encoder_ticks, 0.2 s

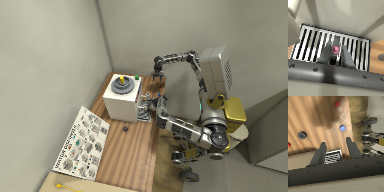R joints 103 72 -101 101 -86 91 -60, 419 -381 184, -1 0 -100, -100 3 1, 50. L joints 85 -16 -116 73 -132 71 -73, 485 -141 53, 66 0 -75, 0 -100 0, 27. Torso joints 352. Base. Camera 357 568 1066, 13 -64 -76, -98 -18 -1
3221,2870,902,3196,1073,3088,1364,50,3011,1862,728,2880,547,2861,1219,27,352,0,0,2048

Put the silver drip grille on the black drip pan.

3220,2869,902,3195,1073,3087,1363,50,3003,1859,722,2872,542,2856,1220,17,352,0,0,2048
